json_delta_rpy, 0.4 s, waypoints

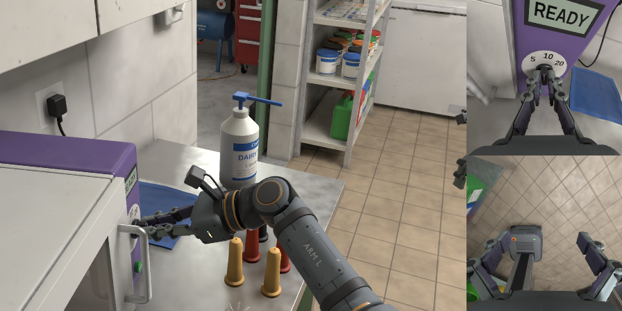R 642 -216 60, 0 0 -100, 0 -100 0, 106. L 629 560 138, 54 74 -39, 84 -49 23, 11. Camera -42 703 650, 81 -35 -48, -38 -92 3

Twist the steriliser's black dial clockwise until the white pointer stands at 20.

{"right": {"position": {"x": 0.0, "y": 0.1, "z": 0.0}, "rotation": {"roll": 0.1, "pitch": 0.0, "yaw": 0.0}}, "left": {"position": {"x": 2.7, "y": -1.4, "z": 0.6}, "rotation": {"roll": 10.3, "pitch": 16.8, "yaw": 1.4}, "grip": 0.00}}
